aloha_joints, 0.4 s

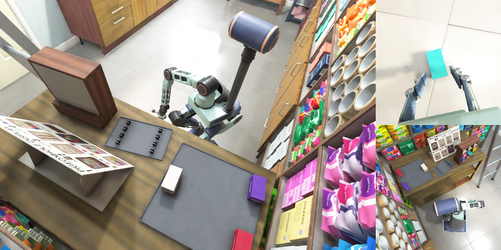R joints 77 104 12 80 -5 -16 -46, 255 -371 67, 25 -16 -95, -51 -86 1, 70. Torso joints 22. Base. Camera 669 684 1656, -35 -46 -82, -85 52 7
[1.351, 1.811, 0.213, 1.404, -0.079, -0.280, -0.807, 0.51, 0.022, 0.000, 0.000, 0.000]

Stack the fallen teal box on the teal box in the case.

[1.353, 1.924, 0.223, 1.248, -0.111, -0.232, -0.803, 0.51, 0.022, 0.000, 0.000, 0.000]
